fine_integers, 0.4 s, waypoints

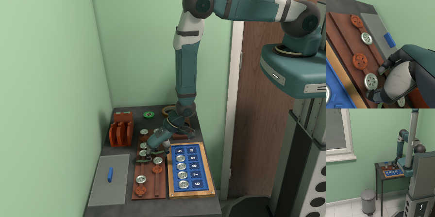R 552 61 858, 6 -14 -99, 95 30 1, 29, tips 15 16 124, 15 78 126, 7 44 74. Base. Camera 510 860 1550, 1 -86 -51, -100 3 -6
55203,6121,85832,17848,24247,-1181,2918,1512,1639,12425,1528,7753,12554,654,4361,7405,0,0,0

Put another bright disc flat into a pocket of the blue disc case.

55194,6154,84558,17839,24228,-1157,2251,1512,2139,12425,1528,7253,12554,655,4369,7365,-21,0,0
